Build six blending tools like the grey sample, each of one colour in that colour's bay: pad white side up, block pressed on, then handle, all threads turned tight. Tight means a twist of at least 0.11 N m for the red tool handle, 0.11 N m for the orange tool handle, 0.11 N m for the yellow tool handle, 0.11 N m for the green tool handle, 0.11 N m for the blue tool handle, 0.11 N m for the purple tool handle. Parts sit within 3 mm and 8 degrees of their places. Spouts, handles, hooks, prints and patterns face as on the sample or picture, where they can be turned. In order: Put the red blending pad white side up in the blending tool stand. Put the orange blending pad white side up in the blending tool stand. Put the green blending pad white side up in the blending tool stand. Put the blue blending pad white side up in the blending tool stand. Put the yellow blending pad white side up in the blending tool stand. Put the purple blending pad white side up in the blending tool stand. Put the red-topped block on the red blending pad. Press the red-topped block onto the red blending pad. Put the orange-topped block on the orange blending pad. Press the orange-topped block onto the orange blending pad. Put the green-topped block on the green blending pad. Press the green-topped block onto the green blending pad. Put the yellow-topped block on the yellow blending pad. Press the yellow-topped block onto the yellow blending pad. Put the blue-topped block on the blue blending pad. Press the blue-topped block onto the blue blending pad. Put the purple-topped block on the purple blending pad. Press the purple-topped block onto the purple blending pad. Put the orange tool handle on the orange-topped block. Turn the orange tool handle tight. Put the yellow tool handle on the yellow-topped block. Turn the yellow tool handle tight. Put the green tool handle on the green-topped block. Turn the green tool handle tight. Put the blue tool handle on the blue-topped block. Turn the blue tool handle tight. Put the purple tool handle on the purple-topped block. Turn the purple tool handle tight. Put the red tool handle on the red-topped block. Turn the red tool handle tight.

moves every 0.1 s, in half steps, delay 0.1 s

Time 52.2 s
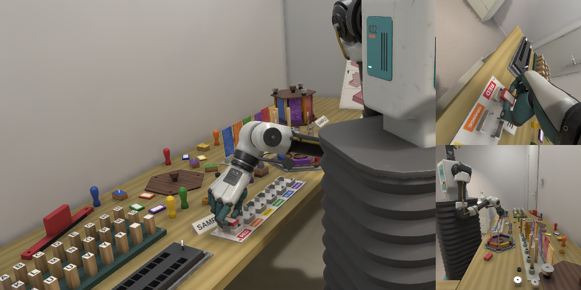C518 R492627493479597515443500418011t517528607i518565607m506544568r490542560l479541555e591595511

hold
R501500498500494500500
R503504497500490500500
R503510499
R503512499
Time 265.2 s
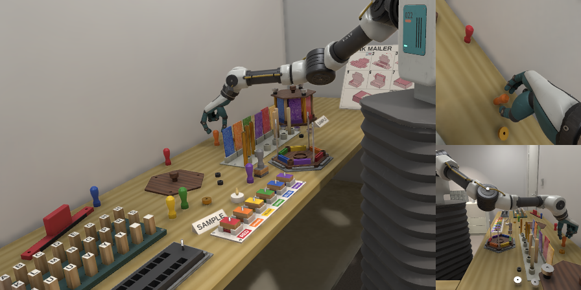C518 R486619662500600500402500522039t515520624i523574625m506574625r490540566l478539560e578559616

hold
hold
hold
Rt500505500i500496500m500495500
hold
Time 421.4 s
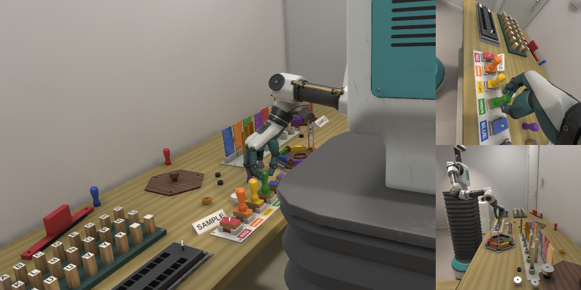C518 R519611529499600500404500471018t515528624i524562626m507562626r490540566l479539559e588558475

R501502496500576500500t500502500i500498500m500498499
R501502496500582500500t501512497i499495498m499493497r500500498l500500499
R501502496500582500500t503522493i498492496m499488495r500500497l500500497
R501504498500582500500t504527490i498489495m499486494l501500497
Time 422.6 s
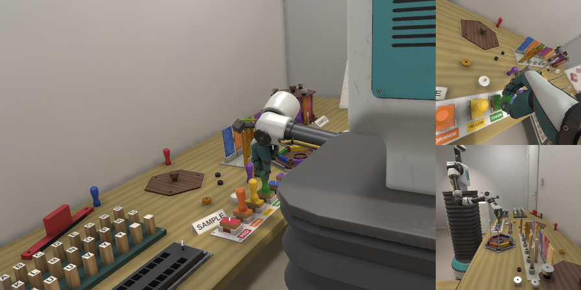C518 R519612529499600500487500599014t515530624i524558625m505560625r490540559l479540553e577575448

R501508496499582497500
R502508494499582497500t502524491r500501498l500501499
R502506494499582497500
R502506494499582497500
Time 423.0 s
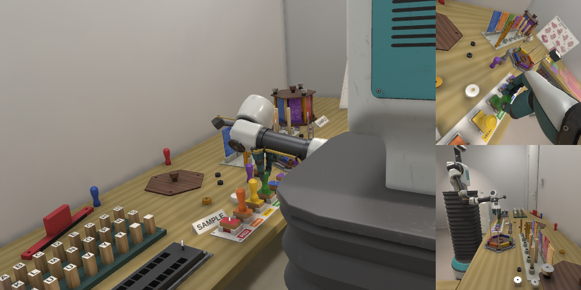C518 R519612529499600501537500593014t515530624i524558625m506560625r490541557l478541552e565574447

R500508494496582499500t501524491r499502499
R500506494496580499500
R500506494498578499500
R500506494498576499500
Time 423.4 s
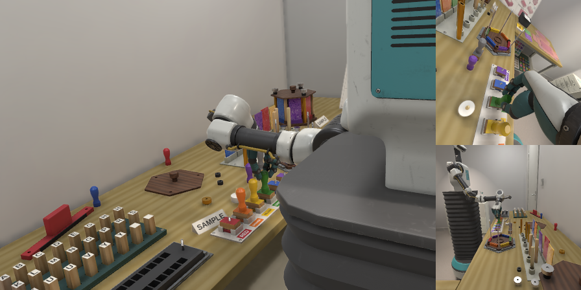C518 R519612530499600500586500551014t515530624i524558625m506560625r490543556l478541551e547564455

R501506492498576499500
R500504494498578499500
R498504493498578499500
R498504493498560499500
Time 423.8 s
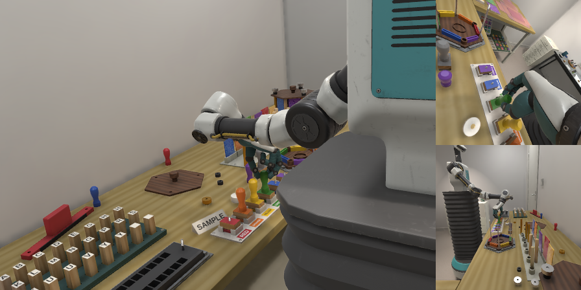C518 R519612530500600501600500498014t514530624i524558625m506560625r490543556l478541551e537551465

R500504494497530501500
R500504494497508501500
hold
hold
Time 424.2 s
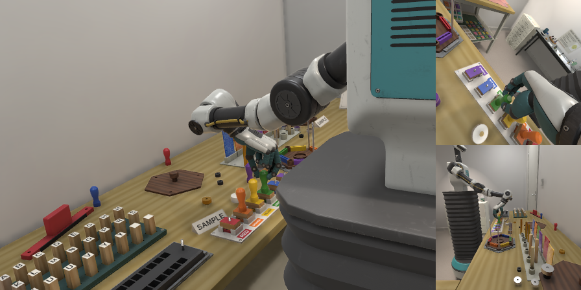C518 R519612530500600501598500478014t514530624i524558625m506560625r490543556l478541551e535547468

R498500493498502499500t501513496i499494498m500493497
R498496493498498499500t499500500i500499500m500499500
R498496493498468499500t500498500i500502500m500502500
R500496494499434502500t500496500i500504500m500504500
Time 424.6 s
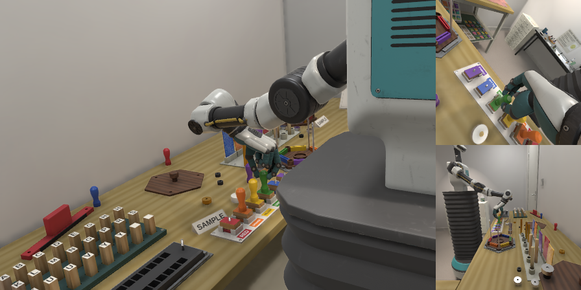C518 R519612530500600500598500480017t514528624i524558625m506561626r490543556l478541551e536549467

R501498492499410502500t500493500i500511500m500510500r500499502l500499502
R502496494500396500500t500493500i500512500m500510500r501497503l500499504
R499496496500388500500t501498500i500508500m500505499r500498506l500499503
R501496496500386500500i500502500r500499503l501499505
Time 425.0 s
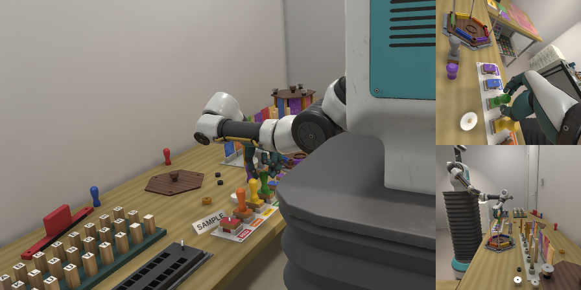C518 R519612529500600499589500545034t514522624i524570625m506571626r490541558l478540554e550566454

R501498496502386501500m500499500r500500502
R501496498502386501500r500500502l501499504
R501496498500386500500l500500502
R501496498500386500500r500500502
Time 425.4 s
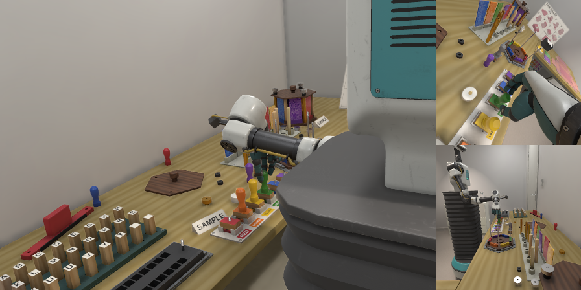C518 R519612529500600500528500596032t515523624i524570625m506570625r490540562l479539558e570575447

R501498498500386500500r500500502
R499496497499386502500r500500502l501500501
R499496497499388502500r500500502
R499496497499394502500
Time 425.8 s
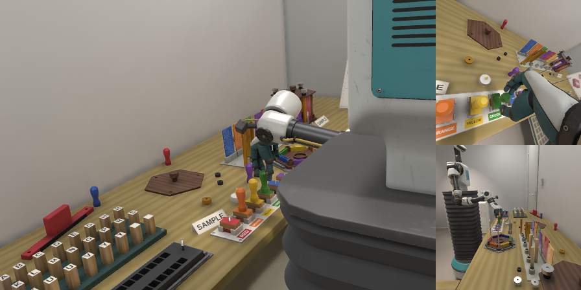C518 R519612529501600500457501590032t515523624i524570625m506570625r490540564l478539559e587573451

R498498499499402502500r500500501
R498496499497406501500
R500496500497408501500
R500496500497408501500
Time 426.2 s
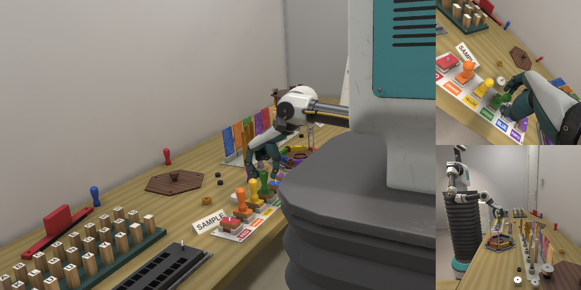C518 R519612529501600501404501530032t515523624i524570625m506570625r490540566l479539560e598562467

R500496500497410501500
R498494499497416501500
R498494499497448501500
hold
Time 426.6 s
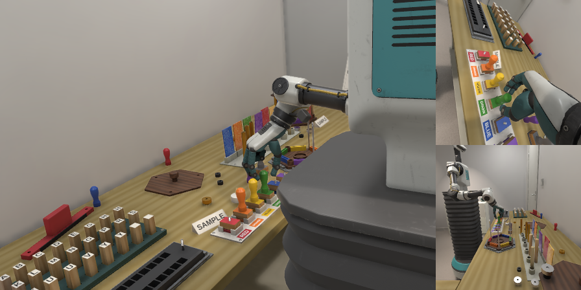C518 R519612529500600501405500470032t515523624i524570625m506570625r490540566l479539560e587557475

hold
hold
Rt500504500i500495500m500495500
R499496497500502500500
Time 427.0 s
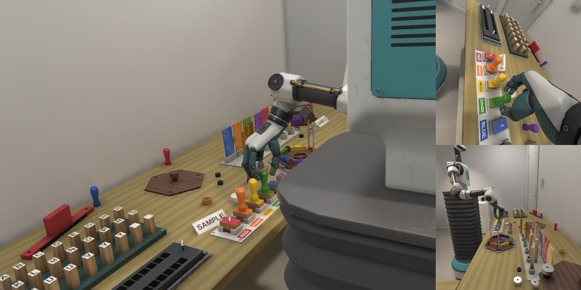C518 R519612529500600500406500467032t515523624i524570625m506570625r490540566l479539560e587557475

R499496497500504500500i500495500m500495500
R501496498500504500500t500503500i500495500m500495500
R501496498501504498500t500503500i500495500m500495500
R501498496501504498500i500495500m500495500
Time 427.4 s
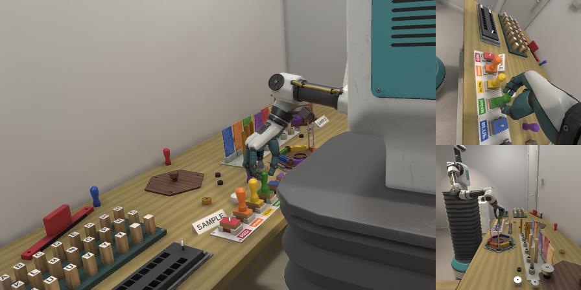C518 R519611529500600500405500469021t515527624i524563625m506563626r490540566l479539560e587557475

R499498496500504500500t500503500i500495500m500494500
R501498498500506500500t500499500i499495500m500500499
R501502498500512500500t501506499i499498499m500497498l500500499
R503504499500534500500t502517495i498494497m500493496r500500497l500500497
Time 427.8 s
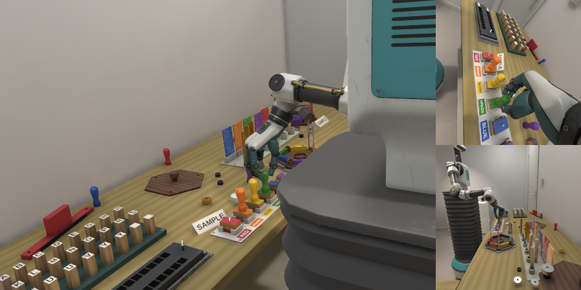C518 R519611529500600500404500473018t515527624i524559626m506561626r490540566l479539560e589558474

R503502497500558500500t503526491i498490496m499488495
R501502496502570501500i498489496r500500497l501500497
R501502496500572500500m499488495r500500497l501501498
R501502498500572500500t503522492l501501498
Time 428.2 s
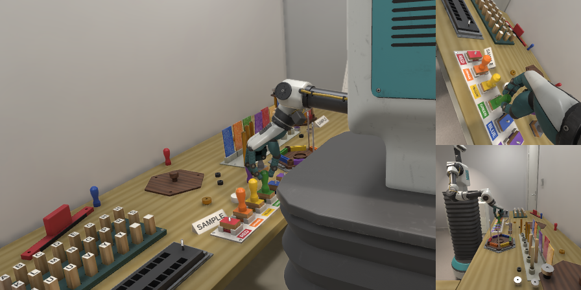C518 R519612529500600500401500513014t514531623i524559625m505561625r490540563l479539557e597561468

R501504498501572498500m500487494r500500497l500500498
R501504498501574498500t505522492r500500497l500500498
R501506498501570498500
R501506496501552498500t508522492m500486494r500501497l500501498
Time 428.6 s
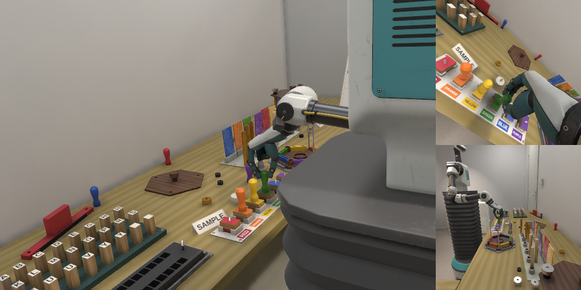C518 R519612529500600500420500560014t511531623i524558625m506562625r490540559l479540554e596568459

R501506496501536498500
R500498500500498500500t511522492l500501498
hold
Rt512523492m499485493r499501499l500501499
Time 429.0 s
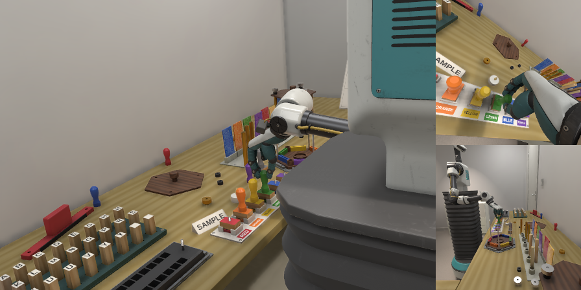C518 R518612529500600500428499570014t510531623i524557625m507562625r490541557l478541552e595569457

hold
hold
Rt512523491r500502499
R499500497500508500500
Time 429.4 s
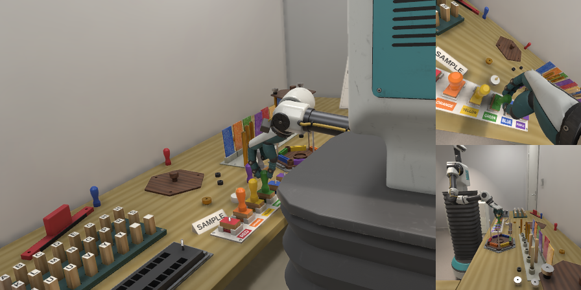C518 R518612529499600500428499569014t511531623i524557625m507562625r490542556l478542551e595569457

R499502497499514497500
R501502498499514497500
R501502498
Rt513523492m498485493
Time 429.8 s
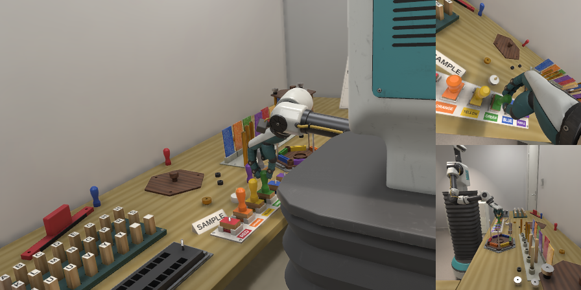C518 R518612529500600500433500574014t511531623i524557625m507562625r490543555l478542551e593570456

hold
Rt515524491
R501506498
R503512497
R503514497
R503518497498500499500
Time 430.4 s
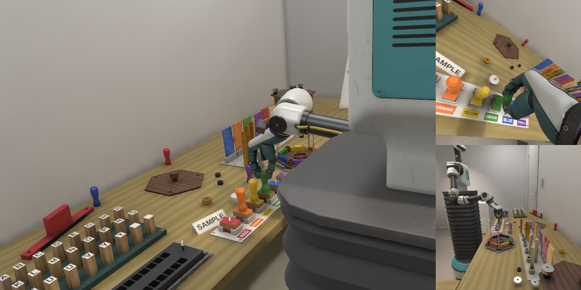C518 R518612529500600500433499574013t511531623i524557624m506562625r490543555l478542551e593570456

R503518497498496499500t516524491
R503520497499492497500
R503522497499492497500
R503522497496494499500t506523492m500487495
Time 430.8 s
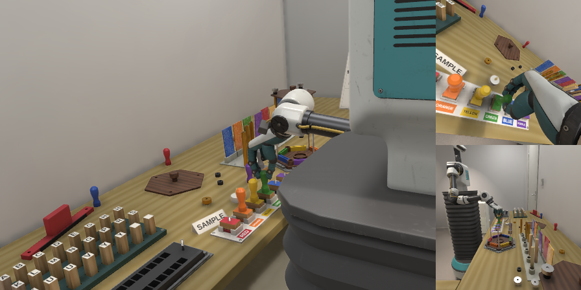C518 R518612529499600501429499570013t512530623i524557624m506561625r490543555l478542551e594569457

R503522497496496499500
hold
hold
R503516497t505515496i498494498m499491497
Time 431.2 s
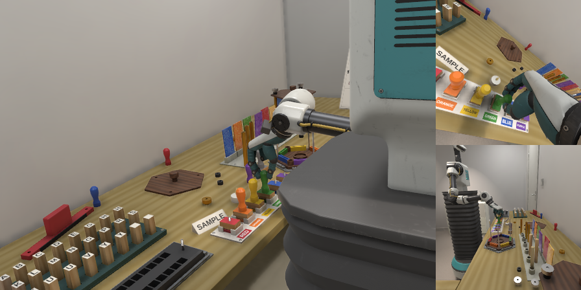C518 R518612529499600501427499568013t510530623i524557624m507561625r490543555l478542551e594569457

R503512497t501504499i500499499m500498499
R503508497t500498500i500501500m500501500
R503504497t500497500i500504500m500503500
R501502498499500497500t501494500i500509500m500506500r500499501l500500501
R501496498499500497500t504488501i501517501m500512500r500498504l501498503
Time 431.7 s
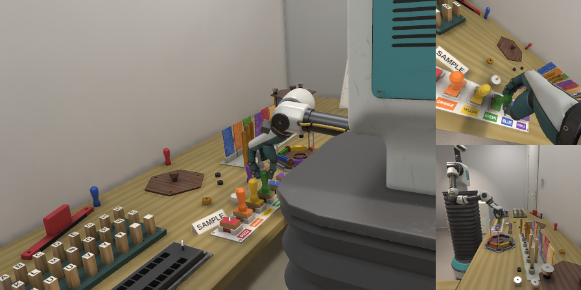C518 R518612529500600500427500568019t510528623i524559624m506564625r490543555l478542551e594569457

R499484497t504492501i500516501m500512500l501497504
R499472497t503496501i499508501m500506501r500499506l500499504
R499464497i499501500m500500501l500499502
R499458497t501501500m500498500l500500502
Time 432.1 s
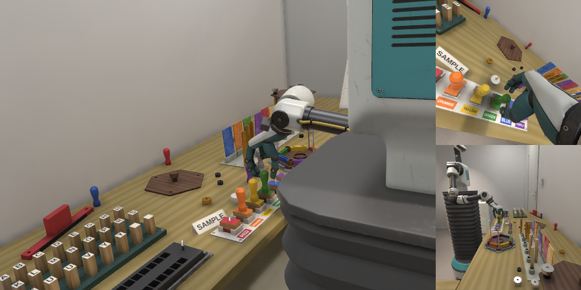C518 R519609529501600499427501568042t514519624i524576625m507576625r490541561l478540555e595568459

R499464497498500499500r500500502
R498474499i500499500r500500502l501500502
R498486499r500500502
Rr500500502l500500502
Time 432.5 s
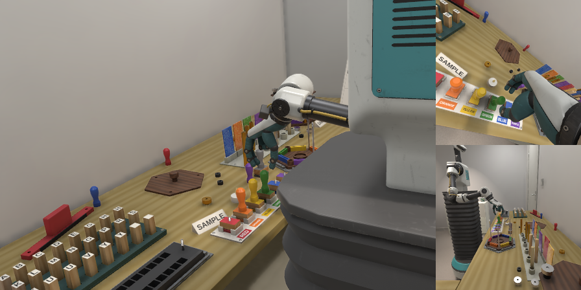C518 R519603529501600499427502568039t514520624i524574625m506574625r490541564l479540558e596566461

hold
Rr500499501l500500501
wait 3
R498498499
hold
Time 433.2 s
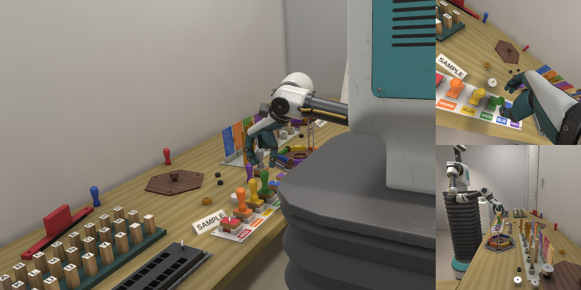C518 R519603529501600499427502568039t514520624i524574625m506574625r490540566l478539559e596566461

hold
hold
R499476497
R506456502502504501500
R532454522502520501500
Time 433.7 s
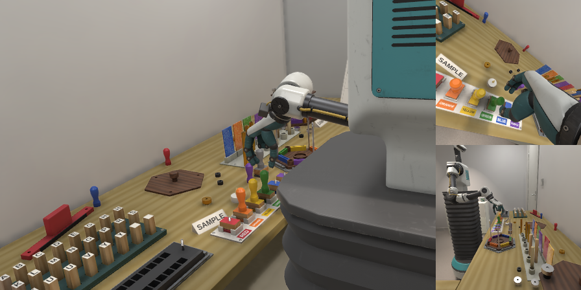C518 R518601529501600499427501569039t514520624i524574625m506574625r490540566l478539559e597565463

R559468542500538500500
R575482557501548498500
R582494561503552499500
R582502561502552501500
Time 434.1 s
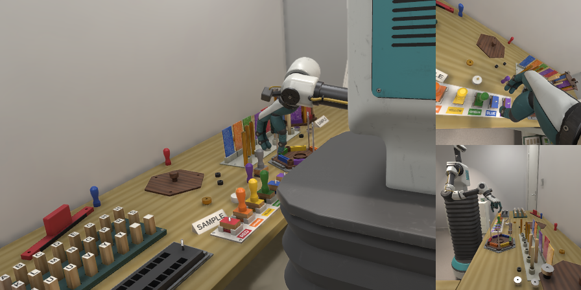C518 R531595539501600499449501586039t514520624i524574625m506574625r490540566l478539559e608557469

R579504558502552501500
R567504549502544501500
R554502540501536498500
R531500522501520498500
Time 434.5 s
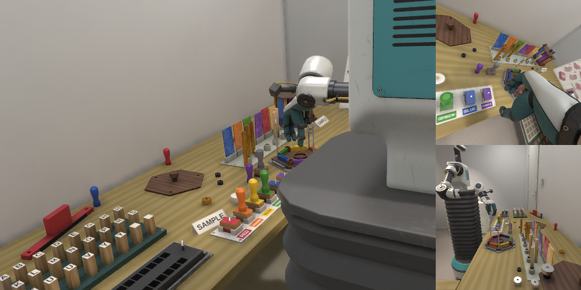C518 R547597550500600500480500598039t514520624i524574625m506574625r490540566l478539559e613551472

R510498508
hold
R499496497500500500500
hold
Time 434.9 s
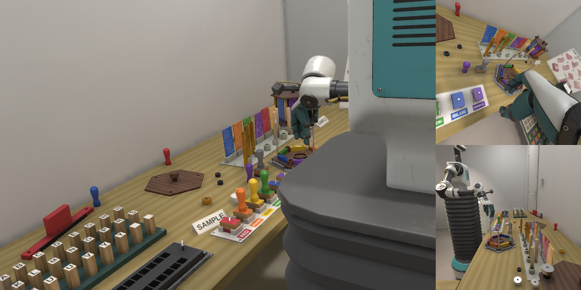C518 R550597552500600500486500599039t514520624i524574625m506574625r490540566l478539559e613550473

R499498497
hold
B500498505
B501495513
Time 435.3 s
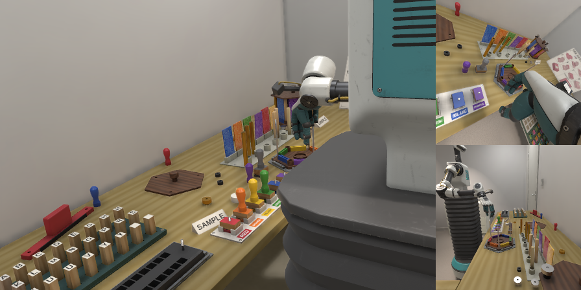C518 R549597552500600500486500599039t514520624i524574625m506574625r490540566l478539559e613550473

B501492524
B501489533
B502486542
B503482550
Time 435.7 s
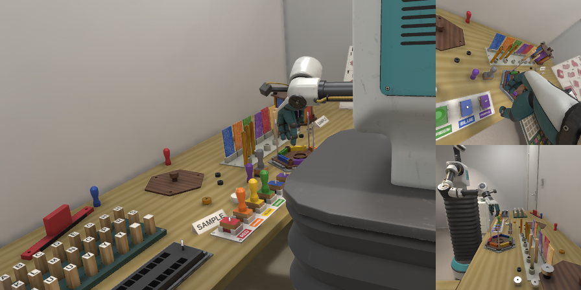C518 R535597555500600500477500597039t514520624i524574625m506574625r490540566l478539559e606550482

B503480558
B503477565
B504476570
B504474576
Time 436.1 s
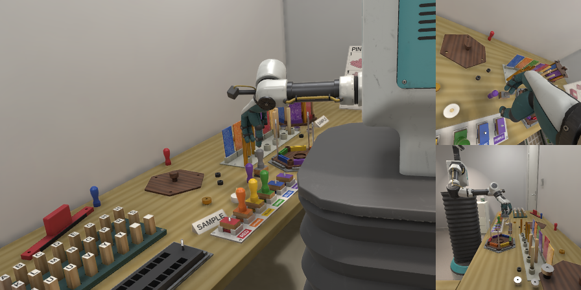C518 R507597557500600500459500591039t514520624i524574625m506574625r490540566l478539559e590550498

B505473579
R497496497 B505472582
B505472582
B505471584
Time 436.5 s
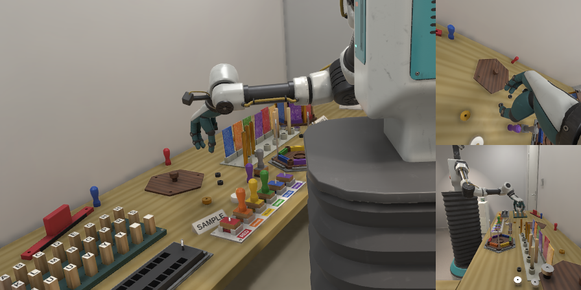C518 R475597553500600500441500581039t514520624i524574625m506574625r490540566l478539559e572551510

B505472582
B505473580
B504474578
B504475572
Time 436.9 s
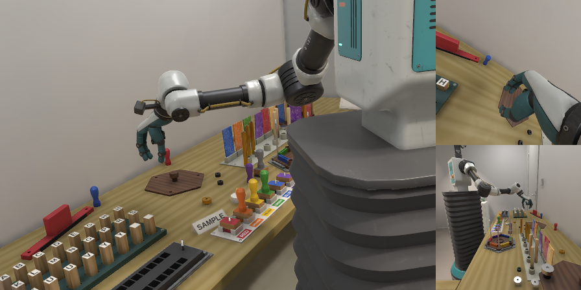C518 R441597539500600500423500564039t514520624i524574625m506574625r490540566l478539559e545551522

B504477567
B503479561
B502482552
B502484545
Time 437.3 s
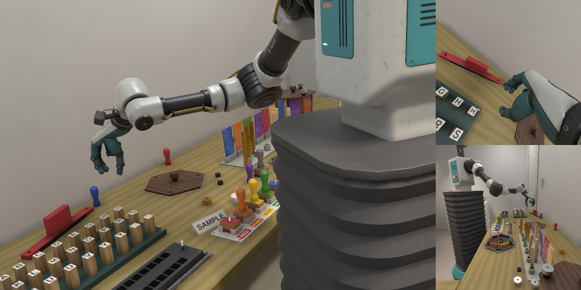C518 R414597522500600500412500547039t514520624i524574625m506574625r490540566l478539559e516551526

B502487537
B501491527
B501494517
hold
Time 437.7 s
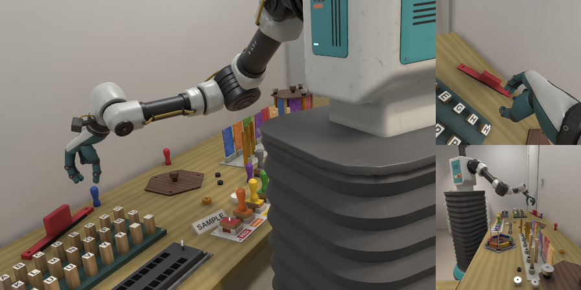C518 R404597513500600500408500540039t514520624i524574625m506574625r490540566l478539559e507551526

hold
hold
R498500529500514500500 B500500501
R495506562500530500500
